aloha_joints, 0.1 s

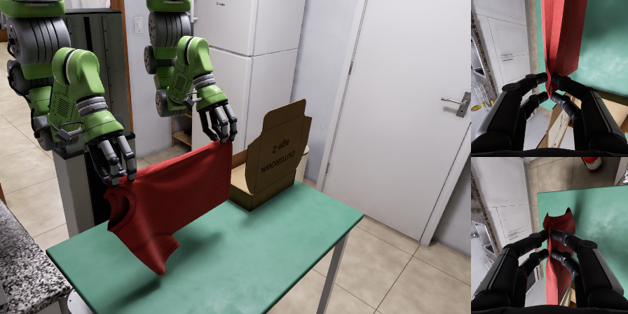R joints 3 -44 75 113 126 143 -58, 428 -207 321, 55 0 -84, -84 0 -55, 0, tips 18 -7 146, 18 9 146, -18 9 146, -18 -8 147. L joints -21 -42 76 109 46 -145 71, 427 117 320, 54 0 -84, -84 0 -54, 2, tips 19 9 146, 18 -9 147, -18 -8 147, -18 9 147. Torso joints 828. Base. Camera 1029 -533 747, -57 67 -48, 73 68 7
[-0.367, -0.733, 1.327, 1.902, 0.797, -2.532, 1.241, 0.01, 0.019, 0.009, 0.146, 0.018, -0.009, 0.147, -0.018, -0.008, 0.147, -0.018, 0.009, 0.147, 0.051, -0.776, 1.312, 1.972, 2.192, 2.499, -1.013, 0.00, 0.018, -0.007, 0.146, 0.018, 0.009, 0.146, -0.018, 0.009, 0.146, -0.018, -0.008, 0.147, 0.828, 0.000, 0.000, 0.000]

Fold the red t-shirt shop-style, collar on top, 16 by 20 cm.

[-0.387, -0.789, 1.352, 1.929, 0.802, -2.550, 1.269, 0.00, 0.019, -0.008, 0.139, 0.018, 0.015, 0.134, -0.018, 0.017, 0.133, -0.018, -0.015, 0.134, 0.054, -0.827, 1.320, 2.012, 2.182, 2.515, -1.026, 0.00, 0.018, 0.008, 0.139, 0.018, -0.014, 0.135, -0.018, -0.014, 0.134, -0.018, 0.017, 0.133, 0.828, 0.000, 0.000, 0.000]
